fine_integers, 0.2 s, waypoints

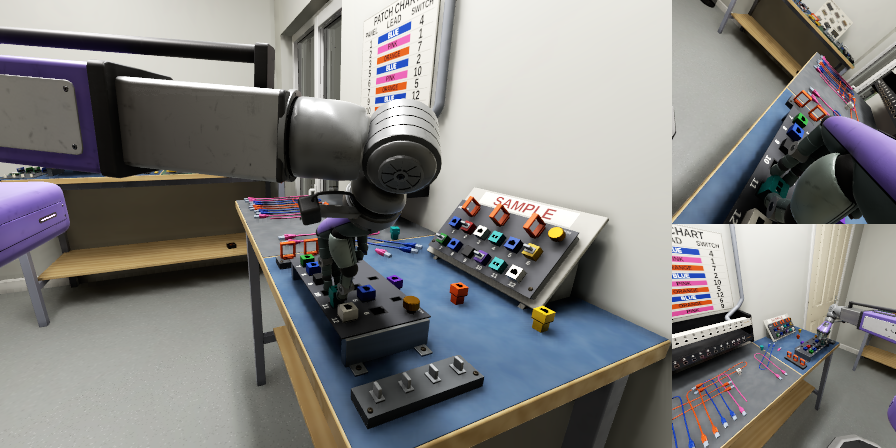R 588 -95 70, 3 4 -100, -18 98 3, 14, tips 15 32 122, 23 62 123, 6 61 123, -8 28 64, -17 31 56. Base. Camera 488 -483 285, 23 93 -29, 97 -24 2
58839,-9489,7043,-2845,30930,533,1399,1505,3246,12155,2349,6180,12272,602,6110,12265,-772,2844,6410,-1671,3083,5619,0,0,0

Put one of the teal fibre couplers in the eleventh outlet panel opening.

58853,-9470,6477,-2848,30911,549,0,1505,3696,12055,2299,6030,12222,602,5910,12165,-798,2855,6281,-1650,3099,5752,3,-1,1
